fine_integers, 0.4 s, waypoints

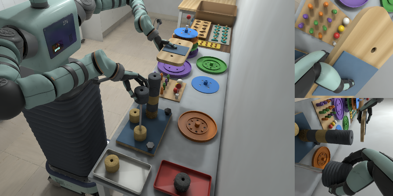R 478 -101 283, 62 -17 -76, 26 97 0, 48, tips 13 9 105, 18 70 106, 3 70 105. L 525 259 295, 99 -16 0, 0 0 100, 15, tips 13 -26 104, 18 -53 105, 4 -53 105. Base. Camera 672 -655 787, -21 71 -67, 95 32 4
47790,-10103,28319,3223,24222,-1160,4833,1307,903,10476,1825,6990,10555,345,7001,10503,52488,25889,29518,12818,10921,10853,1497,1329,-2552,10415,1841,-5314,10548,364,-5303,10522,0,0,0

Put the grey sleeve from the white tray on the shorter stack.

47775,-10159,27442,3226,24222,-1162,3336,1382,2626,10257,1781,5739,10431,342,6386,10400,52441,25859,29597,12812,10912,10860,10,1361,-3932,9992,1736,-4232,10198,383,-4598,10227,-1,-4,1
